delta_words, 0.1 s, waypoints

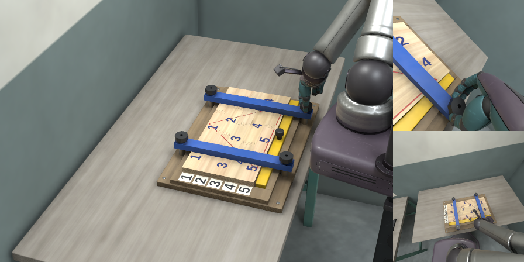R 313 1070 1609, 0 100 0, 12 0 99, 28, tips 13 23 124, 24 64 125, 5 68 125, -10 43 56, -22 42 51. Base. Camera 1148, -1 59 81, 100 2 0

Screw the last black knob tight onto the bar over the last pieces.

R right 1 up 1 near 1 cw 2 close 15t512539484i497482493m500477489r500499500l501500500 B500500500
